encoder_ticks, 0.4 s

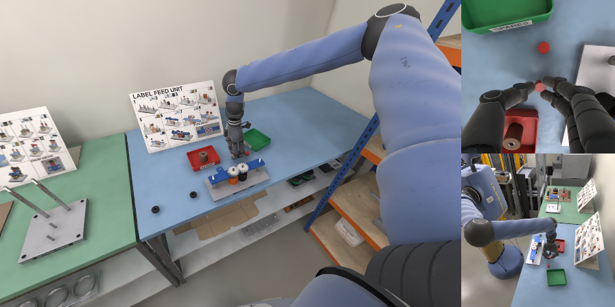R joints 107 39 -123 104 -66 7 -34, 756 -254 38, 0 0 -100, -99 -13 0, 10, tips 0 -17 176, 15 16 178, -15 15 177. Torso joints 703. Base. Camera 136 -32 673, 68 -22 -70, -32 -95 0
3261,2492,651,3236,1303,2125,1660,10,0,-17,176,15,16,178,-15,15,177,703,0,0,2048

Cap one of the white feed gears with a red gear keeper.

3330,2511,677,3326,1255,2161,1724,0,0,-13,174,15,11,176,-15,13,177,704,0,0,2048
